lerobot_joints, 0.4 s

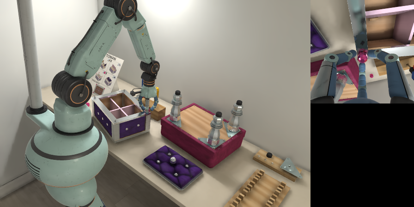R joints 4 30 121 0 25 -42, 411 -33 149, -1 -1 -100, 79 62 -1, 34, tips 0 -25 147, 21 12 146, -22 12 147. Torso joints 321. Base. Camera -496 -825 903, 67 54 -51, 66 -75 6
{"j1.pos": 4.3, "j2.pos": 30.1, "j3.pos": 121.4, "j4.pos": -0.4, "j5.pos": 25.0, "j6.pos": -42.1, "grip.pos": 24, "thumb_x.pos": 0.0, "thumb_y.pos": -24.9, "thumb_z.pos": 146.5, "index_x.pos": 21.5, "index_y.pos": 11.9, "index_z.pos": 146.1, "middle_x.pos": -21.7, "middle_y.pos": 12.4, "middle_z.pos": 146.6, "t1.pos": 321.3, "forward.pos": 0.0, "left.pos": 0.0, "turn_left.pos": 0.0}

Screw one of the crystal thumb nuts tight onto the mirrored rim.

{"j1.pos": 4.4, "j2.pos": 30.1, "j3.pos": 121.4, "j4.pos": 0.1, "j5.pos": 25.0, "j6.pos": -93.7, "grip.pos": 24, "thumb_x.pos": 0.0, "thumb_y.pos": -25.8, "thumb_z.pos": 146.8, "index_x.pos": 21.7, "index_y.pos": 12.6, "index_z.pos": 146.3, "middle_x.pos": -22.2, "middle_y.pos": 11.9, "middle_z.pos": 146.7, "t1.pos": 321.3, "forward.pos": 0.0, "left.pos": 0.0, "turn_left.pos": 0.0}
